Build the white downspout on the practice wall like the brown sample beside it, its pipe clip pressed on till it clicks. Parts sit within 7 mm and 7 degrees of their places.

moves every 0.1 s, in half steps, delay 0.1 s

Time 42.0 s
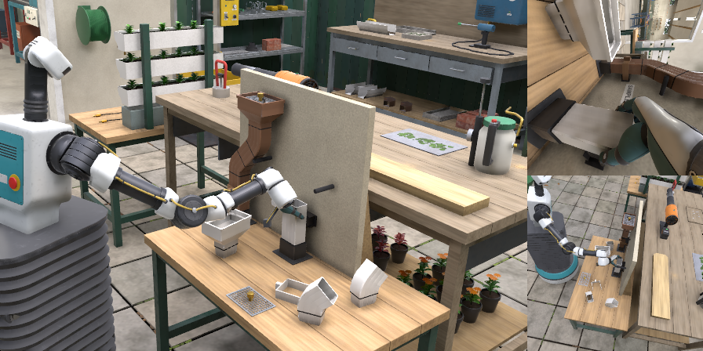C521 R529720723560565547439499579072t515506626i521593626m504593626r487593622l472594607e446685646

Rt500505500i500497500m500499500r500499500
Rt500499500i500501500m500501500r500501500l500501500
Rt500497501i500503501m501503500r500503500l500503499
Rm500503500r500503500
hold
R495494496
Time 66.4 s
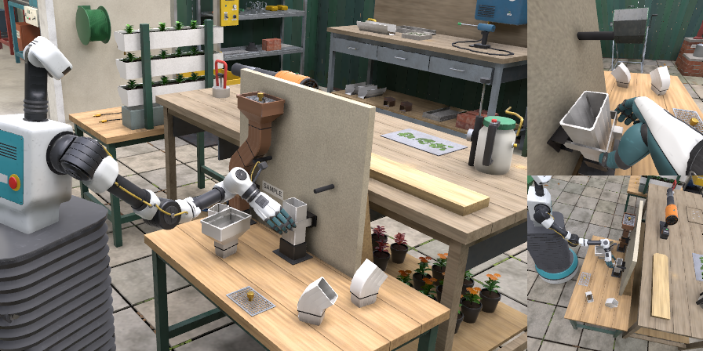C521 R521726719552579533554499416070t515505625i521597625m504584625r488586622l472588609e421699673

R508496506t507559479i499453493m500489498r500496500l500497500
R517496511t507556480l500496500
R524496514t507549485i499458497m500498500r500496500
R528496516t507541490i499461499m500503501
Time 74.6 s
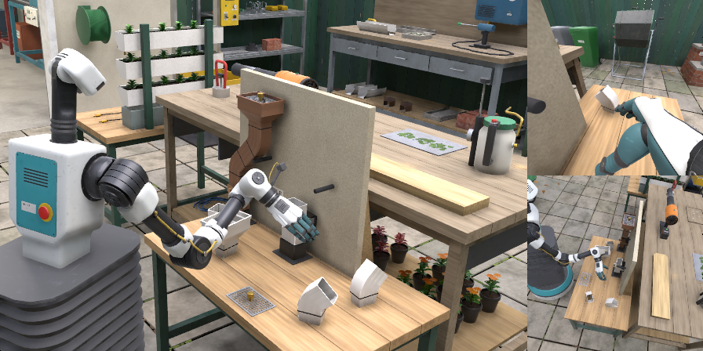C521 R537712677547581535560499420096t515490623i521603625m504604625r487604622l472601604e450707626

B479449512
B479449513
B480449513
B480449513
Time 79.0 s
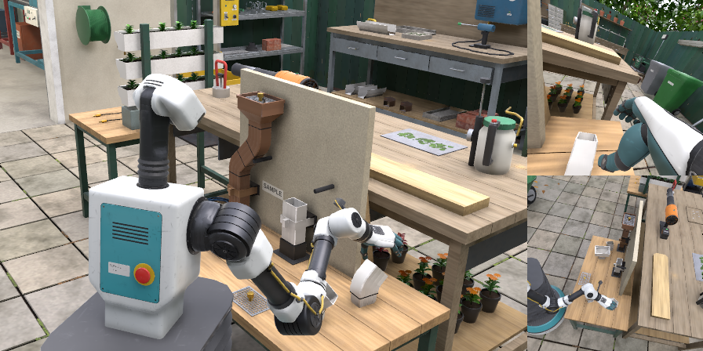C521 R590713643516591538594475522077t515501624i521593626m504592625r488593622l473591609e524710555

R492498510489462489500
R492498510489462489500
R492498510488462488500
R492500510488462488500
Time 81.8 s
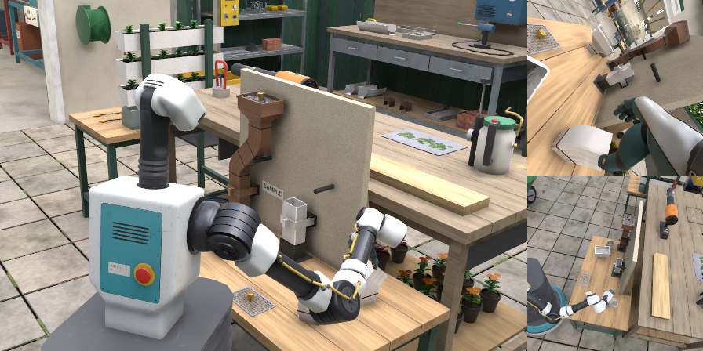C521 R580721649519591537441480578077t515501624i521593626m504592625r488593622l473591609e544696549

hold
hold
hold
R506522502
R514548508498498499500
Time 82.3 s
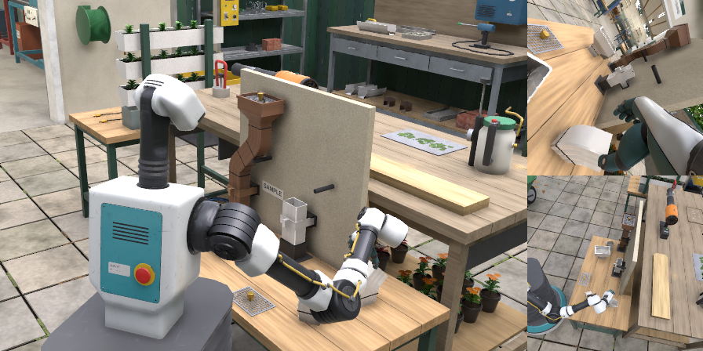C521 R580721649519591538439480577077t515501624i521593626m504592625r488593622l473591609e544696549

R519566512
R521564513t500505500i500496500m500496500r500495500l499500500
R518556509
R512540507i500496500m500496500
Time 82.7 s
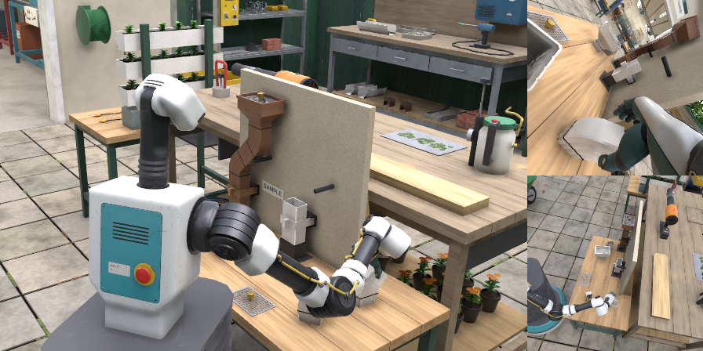C521 R584733651519591537439481577075t515502624i521592626m504592625r488592622l473590609e542696555

R506522502t500509500i500497500
Rt500501500i500499500
hold
Rt500506500i500495500m500494500r500494500l500497500
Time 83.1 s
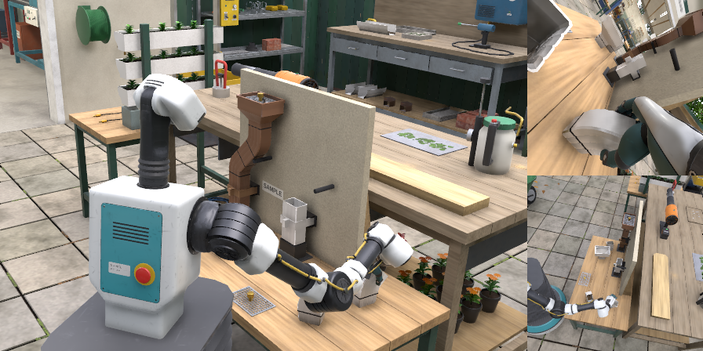C521 R586739652519591537439481577063t515509624i521587626m504588625r488588622l473588609e541695558

R498496499t500513500i500489500m500488500r500488500l500491500
Ri500489500m500488500r500488500
Rt500509500i500489500m500489500r500489500l499495498
Rt500509499i500497499m500501499r500499500
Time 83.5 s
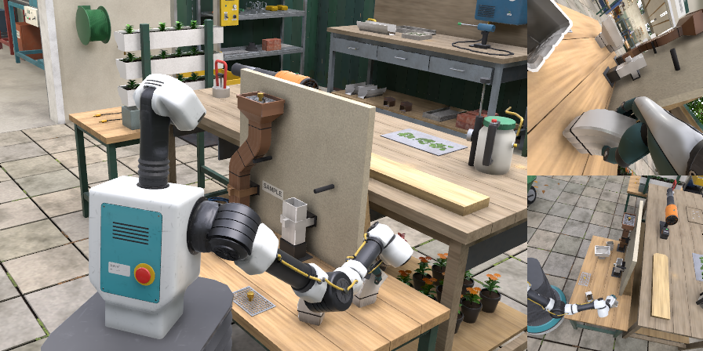C521 R586739652519591537439481577050t515515624i521580626m504579625r488579622l473579610e541695558

Rt501522496i500493499m500500499r500499500
R498494499t502531493i500490498m500498499r500501500
R498476499t502528493i500487498m500494499r500496499
R498454499t502529493i500483497m500490498l500497500
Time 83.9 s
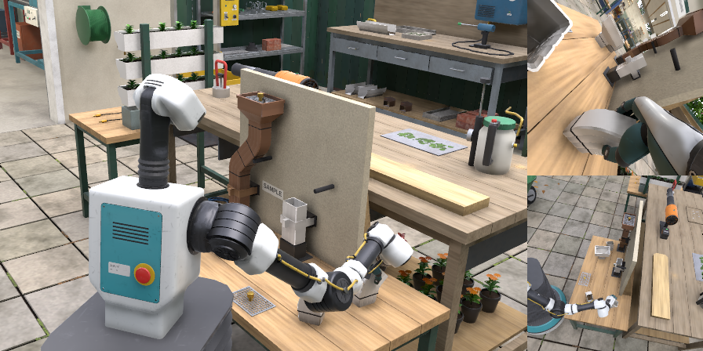C521 R586739652519591537439481577048t516517624i521580625m504580625r487579622l472578609e541695558

R499430497t501528493i499482497
R498418495500502500500
R501406483497506501500
R503404467497512503500
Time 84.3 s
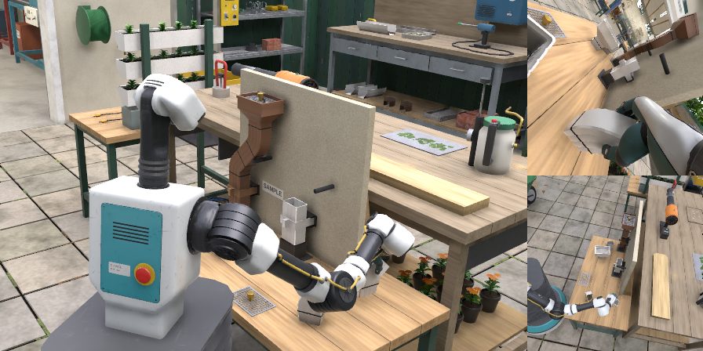C521 R586728652519591537439481577048t516517624i520580625m504579625r487578622l472576609e543693556

R507404447494516504500
R508408434490518504500
R508408430488518504500
R507410431488520502500
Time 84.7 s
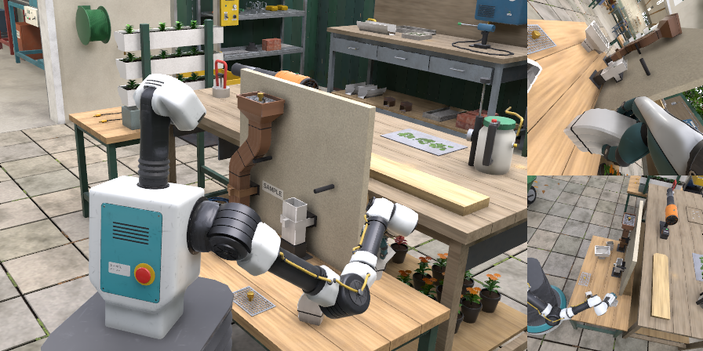C521 R588710643520593531447484583048t516517624i520580625m504579625r487578622l472576609e550690546

R504414432489520500500
R500418437487520499500
R499428445487518499500
R499440456489514500500t499529493i500483498
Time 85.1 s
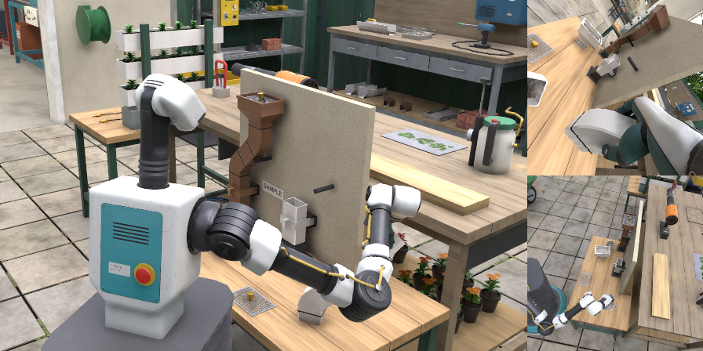C521 R590694630524595521459490591047t516517624i520580625m504579625r487578622l472576609e558680532

R498464473494508500500
R498482488497504501500
hold
hold
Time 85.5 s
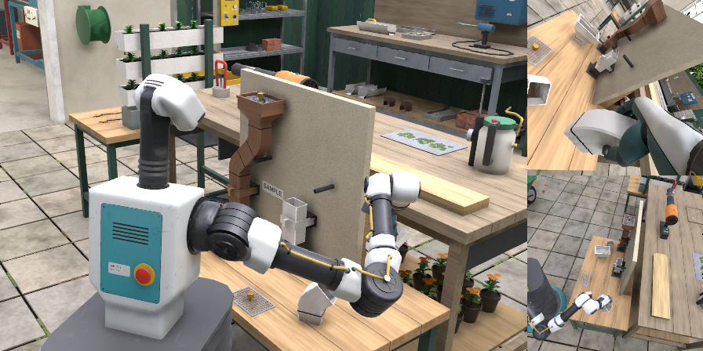C521 R590687624525596514465495594048t515517624i520579625m504579625r487578622l472576609e562672527

hold
R496480498
R496464498
R498454499
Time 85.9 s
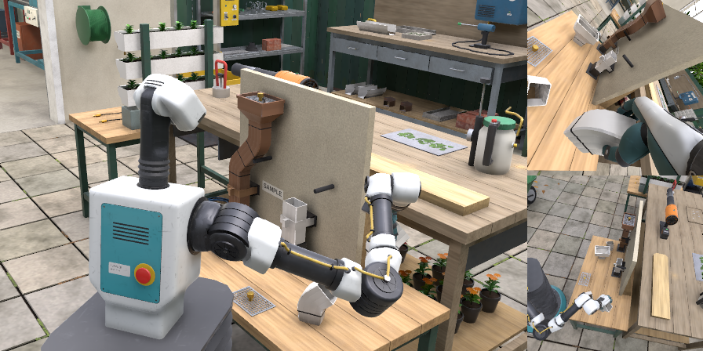C521 R590686624525596514465495594048t515517624i520579625m504579625r487578622l472576609e562672527

R498460499
R498474499
hold
hold
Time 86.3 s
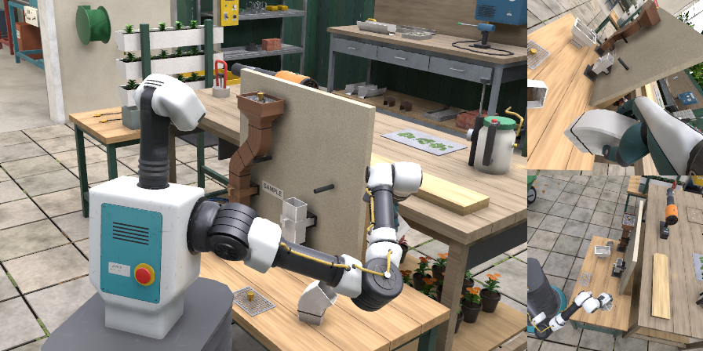C521 R590680624525596515465495594048t515517624i520579625m504579625r487578622l472576609e562671530

hold
B501503499
B503507498
B506513497
B508519497
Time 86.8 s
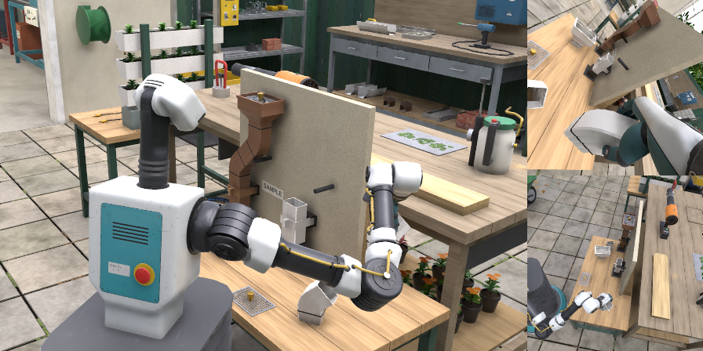C521 R589679624525596514466495594048t515517624i520579625m504579625r487578622l472576609e561671531

B510524496
B513529494
B515534493
Rt501530492m501492499 B517539492
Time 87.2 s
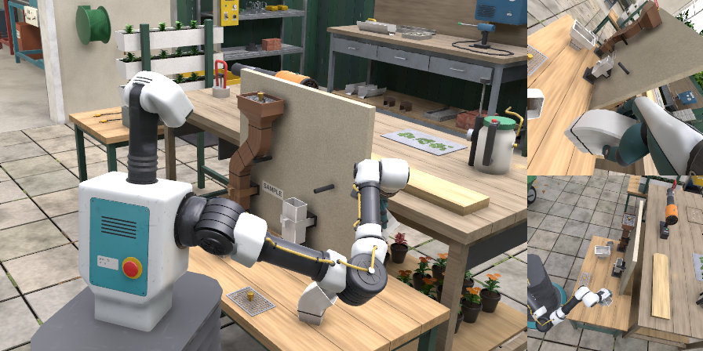C521 R582679629525596514467495594048t515517624i520579625m504579625r487578622l472576609e553671536

B519543491
B521547490
B522551490
B524555489
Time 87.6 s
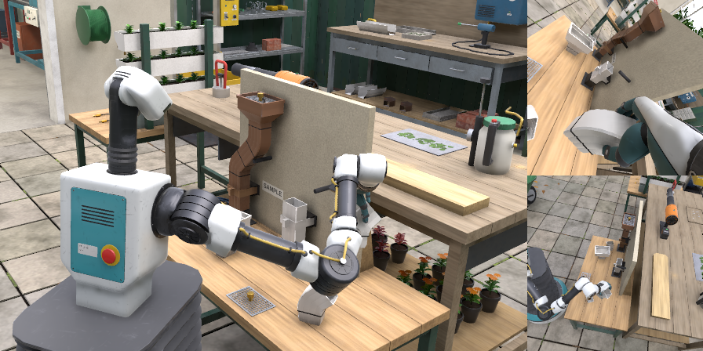C521 R570679639525596513469495595048t515517624i521579625m504579625r487578622l472576609e539671546

B525558488
B527561488
B528563487
B529565486
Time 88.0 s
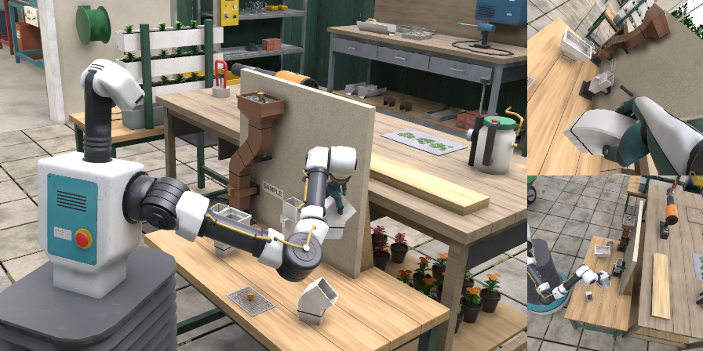C521 R556679650526596513472495596048t515517624i521579626m504579625r487578622l472576609e519671561

B529566486
B530568487
B530569486
B530568486
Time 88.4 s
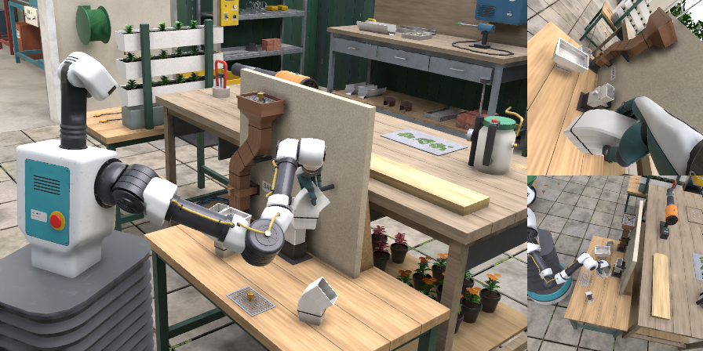C521 R535679668526596511477495597048t515517624i521579626m504579625r487578622l472576609e497671578

B531569486
B530567486
B529567486
B529566487
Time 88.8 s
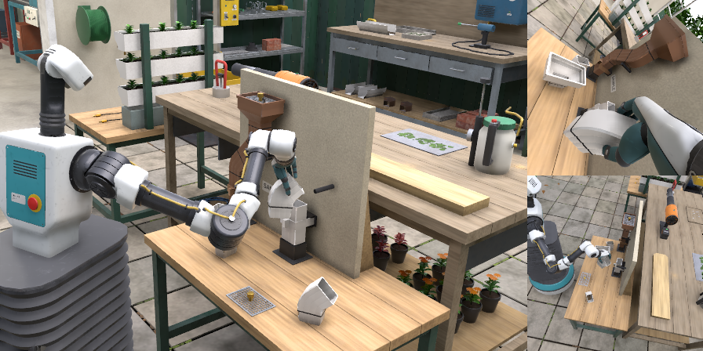C521 R517679685527596510481495598048t515517624i521579626m504579625r487578622l472576609e475671597

B528564487
B527560488
B525557488
B524555489
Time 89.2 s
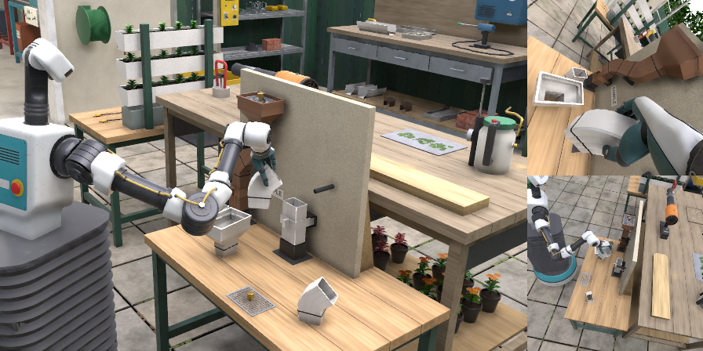C521 R502679701527596509484495599048t515517624i521579626m504579625r487578622l472576609e456671616

Rt502530492 B523552489
B521548490
B519544491
B517539492
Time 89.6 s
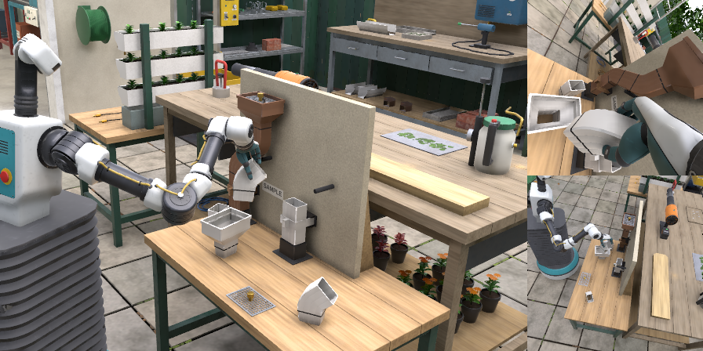C521 R490679715528596508487495599048t515517624i521579626m504579625r487578622l472576609e440671631

B515535493
B513530494
B511524495
B508519496
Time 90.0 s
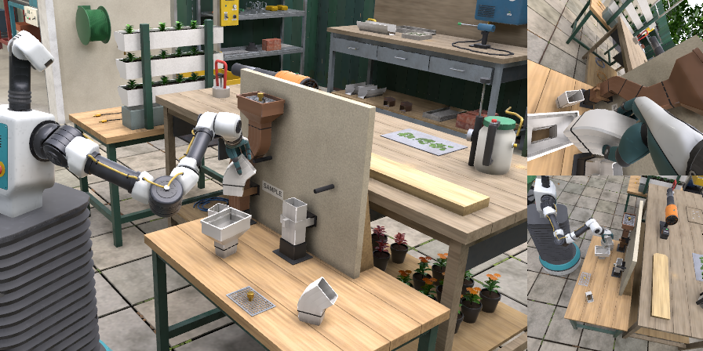C521 R480679727528596508490495599047t515517624i521580626m504579625r487578622l472576609e430671642

B506514497
B504509498
hold
hold
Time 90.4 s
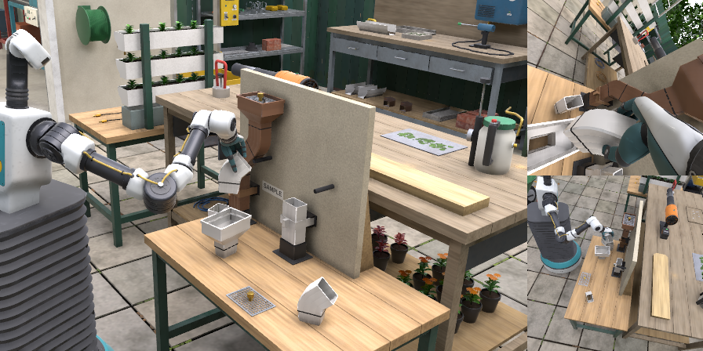C521 R476679731528596507491495599047t515517624i521580626m504579625r487578622l472576609e426671647

hold
hold
hold
hold
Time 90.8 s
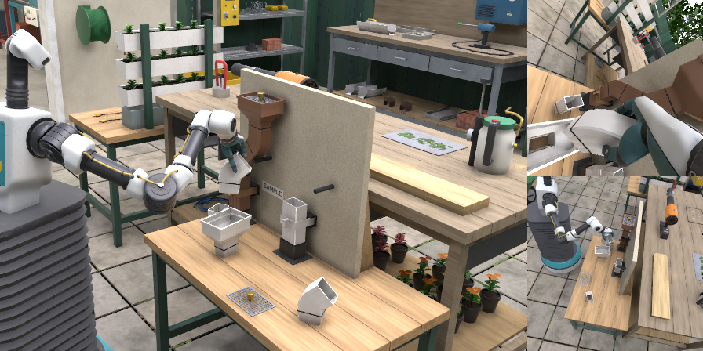C521 R476679730528596507491495599047t515517624i521580626m504579625r487578622l472576609e426671647

hold
hold
R501496498500502500500
R523496497503510499500
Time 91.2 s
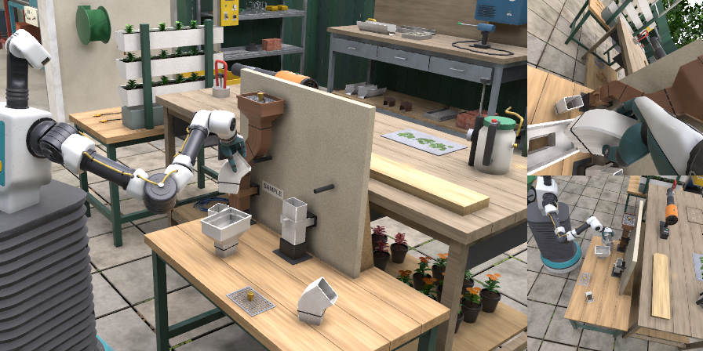C521 R476679731528596507491495599047t515517624i521580626m504579625r487578622l472576609e426671647

R549496497507520499500
R574494494510528498500
R586496492510534496500
R593496489510538496500
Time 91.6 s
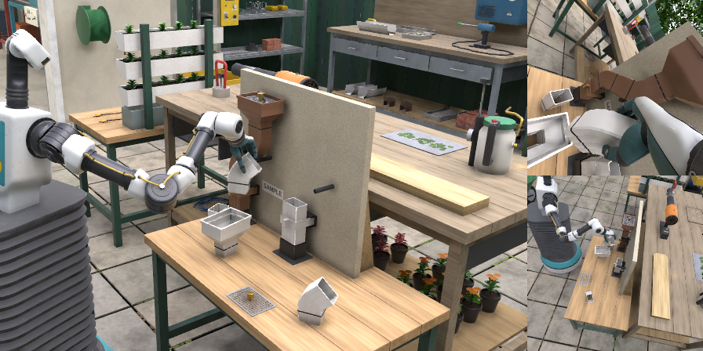C521 R487679730529595508505491599047t515517624i521580626m504579625r487578622l472576609e426673651

R592498486510538496500
R593498484510540496500
R591500484509540495500
R587502484507540494500
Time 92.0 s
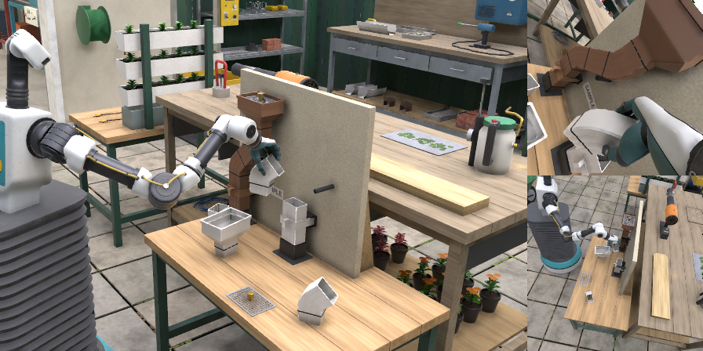C521 R504680728532594507527484595047t515517624i521580626m504579625r487578622l472576609e426675661

R580504484502540494500
R577504482500542494500
R572506484496540494500
R557508487493536495500
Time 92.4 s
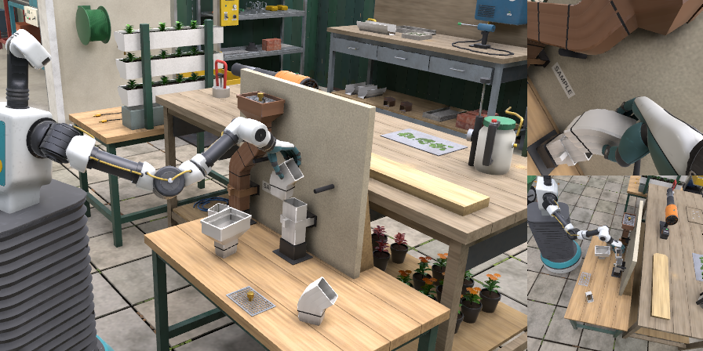C521 R523682724536593499554481582048t515517624i521580626m504579625r487578622l472576609e427673673

R540506493491530496500
R521504496493520497500
R512500498494512498500
R505498498496506498500
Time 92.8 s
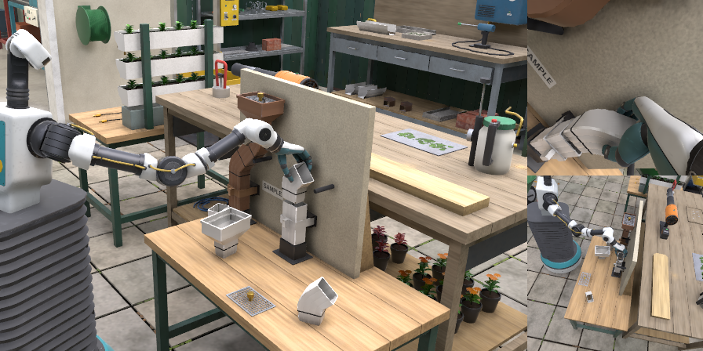C521 R531684723536593488567484572048t515517624i521580626m504579625r487578622l472576609e427668685

R502494496498504499500
hold
R496496498
hold
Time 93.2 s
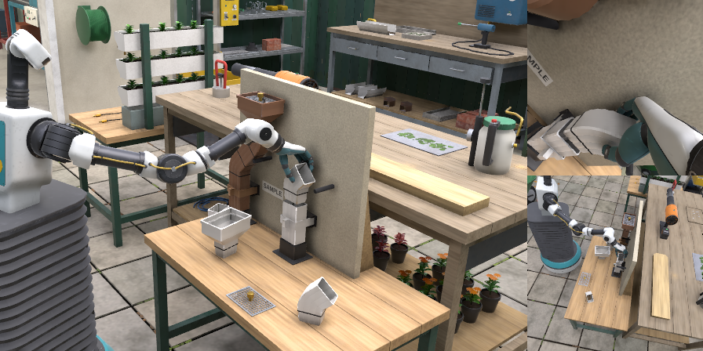C521 R532684722536592486569484571048t515517624i521580626m504579625r487578622l472576609e427667687

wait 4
R494494498
hold
R494494498
hold
hold
R494500500
R494506500498500499500
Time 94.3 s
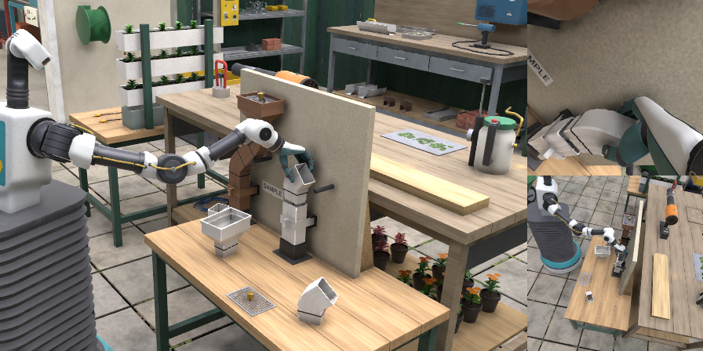C521 R532684722536592486569484571048t515517624i521580626m504579625r487578622l472576609e427667687

R496512500
R496514500
R496518498
R494522498
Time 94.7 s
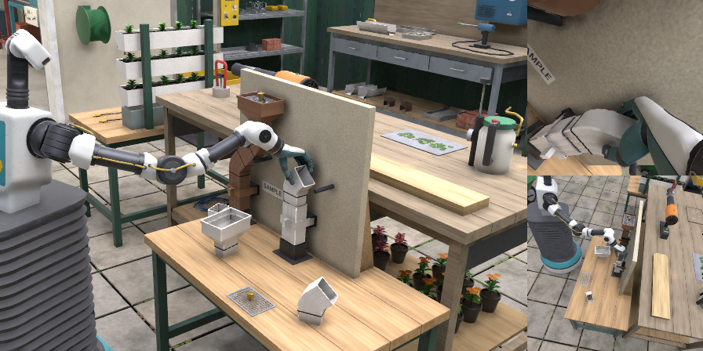C521 R531687722536592485569485571048t515517624i521580626m504579625r487578622l472576609e426668687

R496524498
R496524498
R496522500
R494516500
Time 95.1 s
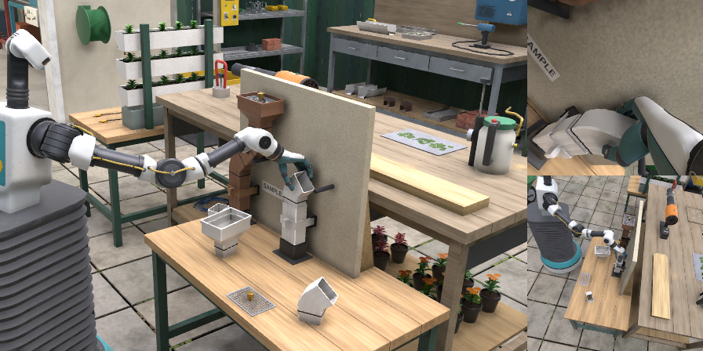C521 R531692722536592485569485571047t515517624i521580626m504579625r487578622l472576609e426671686

R494510498
R496504498t501530492m500492498r501496500
R496502498
hold
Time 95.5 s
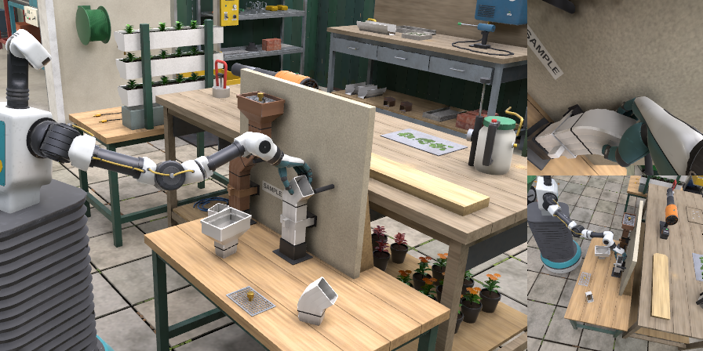C521 R531695722536592485569485571047t515517624i521580626m504579625r487578622l472576609e425672686

hold
Rt500523495i500488499m500494499r501497500
Rt500508499i500496500m500498500r500499500
Rt500499500i500501500m500501500r500501500l500501500
Rt500497500i500503500m500503500r500503500l500504500
Rt500495500i500505500m500505500r500505500l500506500
Rt500488500i500510500m500510500r500510500l501511500
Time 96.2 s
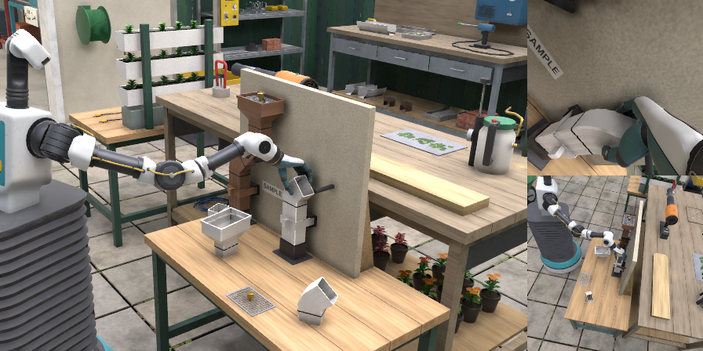C521 R531696722536592485569485571052t515515624i520582626m504581625r488580622l472577609e425672686

Rt500491500i500506500m500506500r500507499l501508501
Rt500495500i500501500m500502500r500503499
R496490500l500501500
R491474505t500501500l500502499
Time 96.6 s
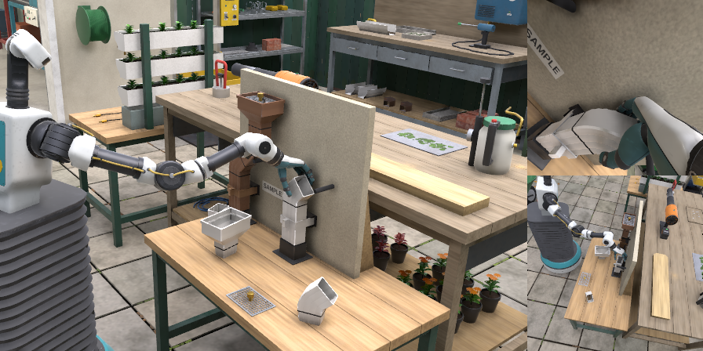C521 R531696722536592485569485571069t515505625i521589626m504588625r488588621l473588610e425672686

R486454512
R482432518
R476426521501504498500
R469450522503516499500
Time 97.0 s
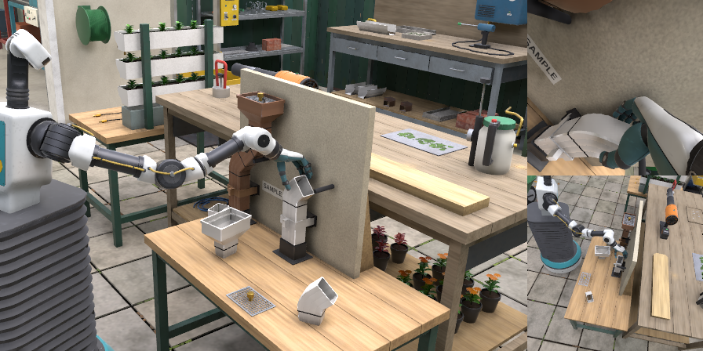C521 R530689724536592485569485571067t515506625i521588626m504587625r488588621l473586610e425671687

R457486521505528498500t500495500i500505500m500505500r500505500l499507498
R439520527506536500500
R424534531506538500500l499507498
R414544536506540502500
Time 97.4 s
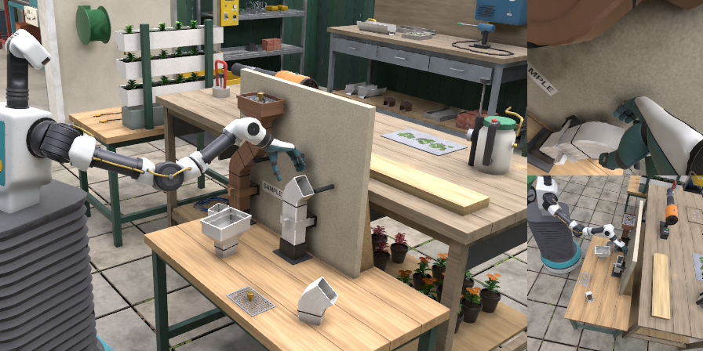C521 R522685729534592482579482559074t515503625i521591626m503591626r488591621l473591609e422676689

R409546538508540501500
R406552539508540501500
R406554539507540503500
R409556542507540503500
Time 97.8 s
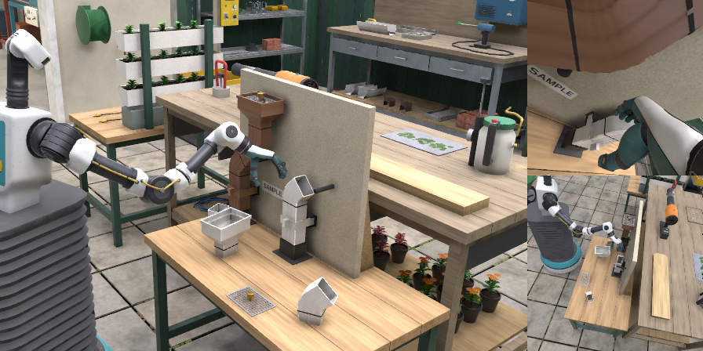C521 R505694736528594479592480535076t515501625i521592626m504592625r488593621l472593608e412689694

R411552548507540503500
R412552555507538503500
R413548559506536502500
R415548564506536500500
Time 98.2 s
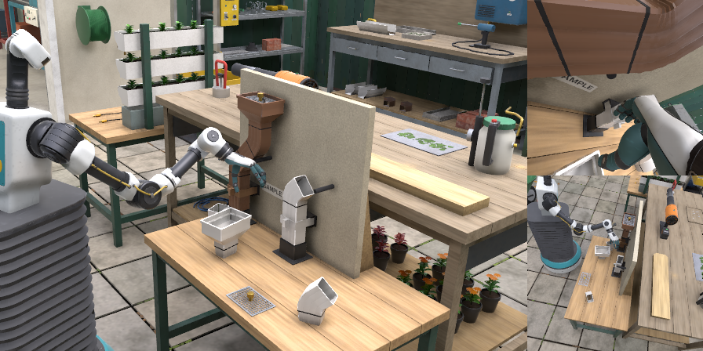C521 R487705745521595478598481508076t515501625i521592626m504592625r488593621l472593608e400697704

R419546566506536500500
R423546566504534500500
R427544561504534500500
R441540547503532497500
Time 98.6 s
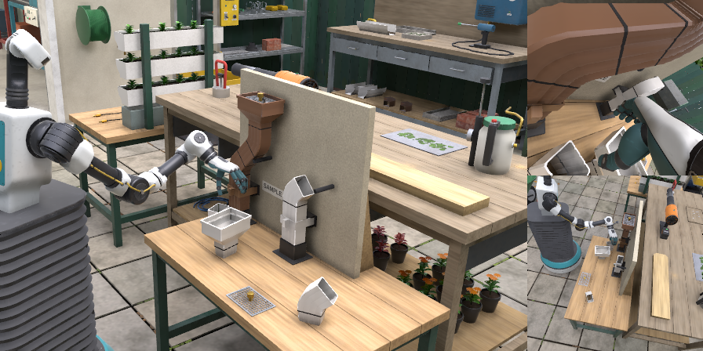C521 R472715757515596477597481484076t515501625i521592626m504592625r488593621l472593608e388696716

R459532531503528497500
R476522516502520496500
R485512509501512498500
hold
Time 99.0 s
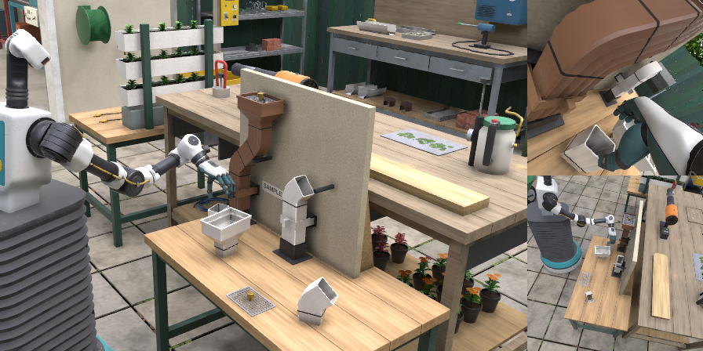C521 R463723764512596476592480466076t515501625i521592626m504592625r488593621l472593608e383693723

R495498502
hold
hold
hold
hold
